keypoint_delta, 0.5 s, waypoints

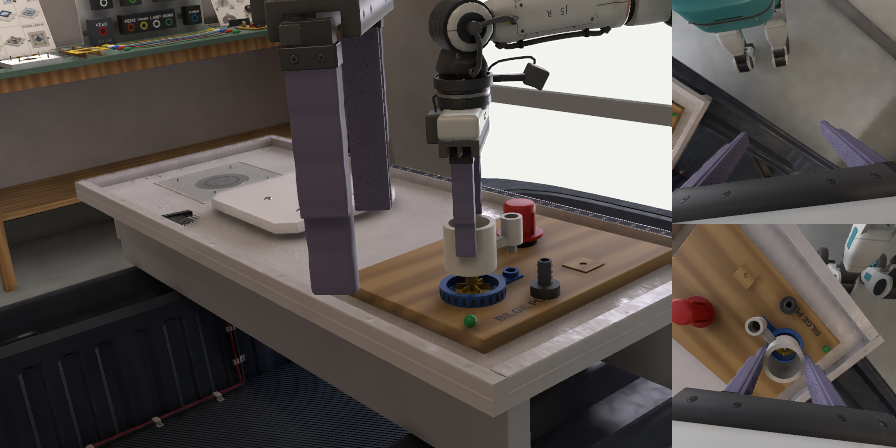R 134 373 1017, 0 100 0, -25 0 -97, 63. L -3 167 488, 0 100 0, -18 0 -98, 128. Base. Camera 1250, -3 32 95, 100 9 0

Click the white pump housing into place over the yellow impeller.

R502515498492500489507500510 L500500500 B500500500
